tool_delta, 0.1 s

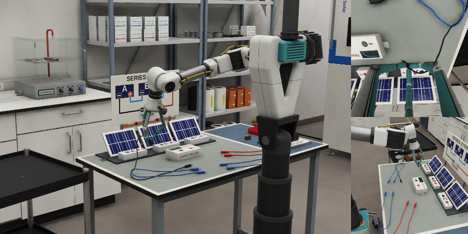R -118 576 2157, -16 97 20, -98 -13 -14, 9, tips 0 -18 200, 8 2 199, -7 2 198. Base. Camera 687, 0 22 98, 100 -1 0

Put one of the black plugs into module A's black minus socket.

R485531502472500524498t500500500i486498495m513499496 B500500500
